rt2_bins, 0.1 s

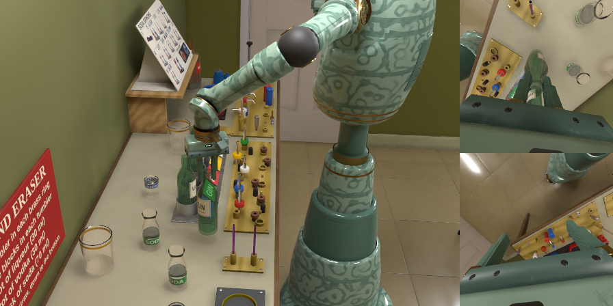R 256 -417 353, -1 0 -100, -1 100 0, 110. L 274 579 215, 0 0 -100, 76 64 0, 25. Base. Camera -300 1708 1011, 36 -79 -50, -91 -41 1

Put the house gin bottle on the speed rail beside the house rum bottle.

0 128 128 128 128 128 128 0 128 127 140 128 128 142 220 128 128 128
